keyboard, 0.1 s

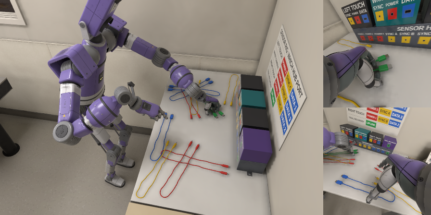R -57 858 839, 12 94 32, 96 -3 -28, 72, tips 15 -12 123, 15 105 124, 6 43 74, -10 40 66. L 281 1043 1028, 17 95 -27, -86 1 -51, 14, tips 17 -26 106, 18 -67 108, 6 -43 74, -10 -40 66. Base. Camera 1041, -2 69 72, 100 3 0

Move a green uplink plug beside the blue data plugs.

R> x1 L> d2 s3 e3
